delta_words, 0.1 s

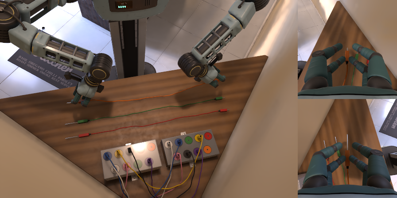R -239 798 363, -51 85 -14, 3 18 98, 21, tips 19 -19 131, 19 19 131, -19 11 129, -19 -11 129. L 335 796 478, 71 68 19, 42 -18 -89, 22, tips 19 19 131, 19 -19 131, -19 -12 130, -19 11 129. Base. Camera 906, 5 91 42, 100 -5 0

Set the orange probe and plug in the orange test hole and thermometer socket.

R right 19 up 36 near 9 tipnear 5 cw 7 tipright 9 open 1t500500500i500500500m500480489r500520489 L up 33 near 12 tipnear 8 ccw 7 tipleft 6 open 1t500500500i500500500m500521490r500480489 B500500500
